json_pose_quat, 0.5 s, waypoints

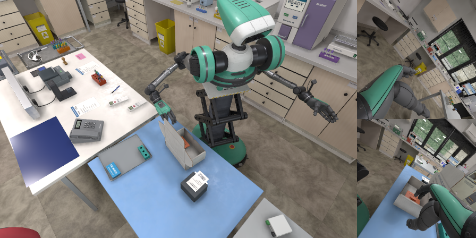R 115 -410 135, 22 20 -95, 90 34 28, 64, tips 15 7 125, 24 86 125, 7 86 125, -10 41 66, -22 39 60. L 407 420 222, 90 -44 -6, -43 -89 15, 96, tips 15 12 123, 21 -106 124, 4 -106 125, -13 -107 122, -28 -104 102. Base. Camera 922 -552 1070, -64 15 -75, 26 97 -2
{"right": {"position": [0.115, -0.410, 0.135], "rotation": [0.034, 0.557, 0.817, 0.146], "gripper": 0.064, "thumb": [0.015, 0.007, 0.125], "index": [0.024, 0.086, 0.125], "middle": [0.007, 0.086, 0.125], "ring": [-0.010, 0.041, 0.066], "little": [-0.022, 0.039, 0.060]}, "left": {"position": [0.407, 0.420, 0.222], "rotation": [0.205, 0.718, -0.109, 0.656], "gripper": 0.096, "thumb": [0.015, 0.012, 0.123], "index": [0.021, -0.106, 0.124], "middle": [0.004, -0.106, 0.125], "ring": [-0.013, -0.107, 0.122], "little": [-0.028, -0.104, 0.102]}, "base": [0.000, 0.000, 0.000]}

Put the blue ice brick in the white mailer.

{"right": {"position": [0.085, -0.521, 0.115], "rotation": [0.051, 0.683, 0.722, 0.095], "ring": [-0.010, 0.041, 0.065], "little": [-0.021, 0.039, 0.060]}, "left": {"position": [0.406, 0.420, 0.223]}}
